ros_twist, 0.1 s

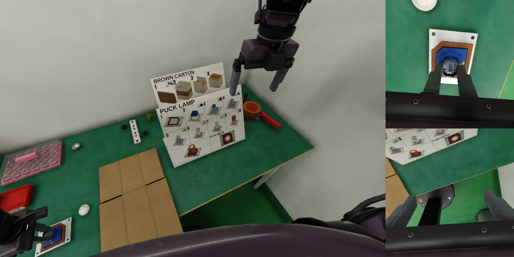R 445 -234 438, 0 0 -100, 0 -100 0, 110. L 252 491 52, -1 0 -100, -96 -26 1, 24. Base. Camera 129 -10 691, 62 -10 -78, -16 -99 0

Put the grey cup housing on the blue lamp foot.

right_twist: {linear: {x: 0.000, y: 0.000, z: 0.000}, angular: {x: 0.00, y: 0.00, z: 0.00}}
right_gripper: {position: 0.110}
left_twist: {linear: {x: -0.005, y: -0.011, z: -0.040}, angular: {x: 0.00, y: 0.00, z: 0.00}}
left_gripper: {position: 0.018}
cmd_vel: {linear: {x: 0.000, y: 0.000}, angular: {z: 0.00}}
